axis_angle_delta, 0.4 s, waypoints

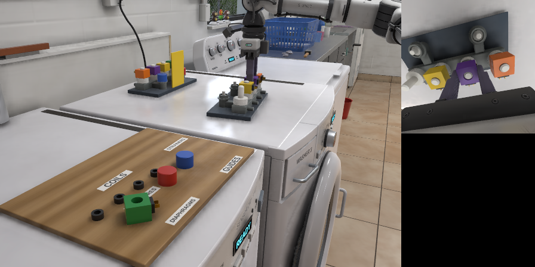R 699 -308 81, -1 0 -100, 14 -99 0, 35. Base. Camera 342 712 317, 43 -83 -36, -89 -46 0

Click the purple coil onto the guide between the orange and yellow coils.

position: 0.0 0.0 -0.5; gripper: 2.3
base: 0.0 0.0 0.0
